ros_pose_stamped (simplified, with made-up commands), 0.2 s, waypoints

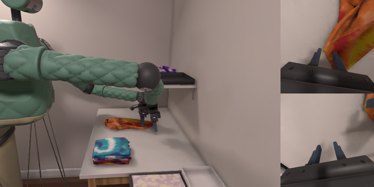R 790 140 871, 18 0 -98, 17 99 3, 40. L 735 321 828, 0 0 -100, 7 100 0, 38. Base. Camera 442 -1068 1472, 19 94 -27, 98 -19 2
right_pose: {position: {x: 0.7901, y: 0.1400, z: 0.8715}, orientation: {x: 0.085, y: 0.992, z: 0.009, w: 0.088}}
right_gripper: {position: 0.0404}
left_pose: {position: {x: 0.7352, y: 0.3213, z: 0.8279}, orientation: {x: 0.035, y: 0.999, z: 0.000, w: 0.001}}
left_gripper: {position: 0.0384}
base: {forward: 0.0000, left: 0.0000, turn_left: 0.000}

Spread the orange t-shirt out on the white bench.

right_pose: {position: {x: 0.7899, y: 0.1402, z: 0.8717}, orientation: {x: 0.085, y: 0.992, z: 0.009, w: 0.088}}
left_pose: {position: {x: 0.7365, y: 0.3183, z: 0.8140}, orientation: {x: 0.035, y: 0.999, z: 0.001, w: 0.002}}
